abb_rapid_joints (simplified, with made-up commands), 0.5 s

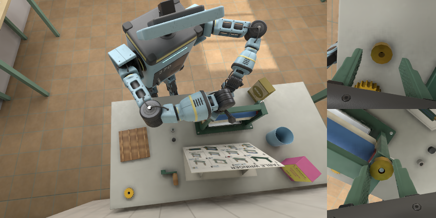R joints 115 14 -87 81 -80 98 -127, 490 -37 1140, 0 0 -100, 24 -97 0, 34. L joints 110 46 -120 112 -94 65 125, 411 228 914, -1 0 -100, 86 -51 0, 58. Torso joints 494. Base. Camera 577 -403 1962, -31 21 -93, 60 80 -2
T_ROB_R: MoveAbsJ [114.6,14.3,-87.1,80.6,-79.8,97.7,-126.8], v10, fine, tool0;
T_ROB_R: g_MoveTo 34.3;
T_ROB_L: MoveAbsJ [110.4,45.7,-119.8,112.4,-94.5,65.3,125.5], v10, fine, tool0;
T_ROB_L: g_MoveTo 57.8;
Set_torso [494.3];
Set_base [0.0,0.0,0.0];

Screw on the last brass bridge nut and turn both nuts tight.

T_ROB_R: MoveAbsJ [114.3,14.3,-87.4,80.7,-80.2,97.3,-126.8], v10, fine, tool0;
T_ROB_R: g_MoveTo 26.5;
T_ROB_L: MoveAbsJ [108.2,45.0,-120.3,111.0,-96.2,63.8,125.6], v40, fine, tool0;
Set_base [-0.2,0.0,0.0];
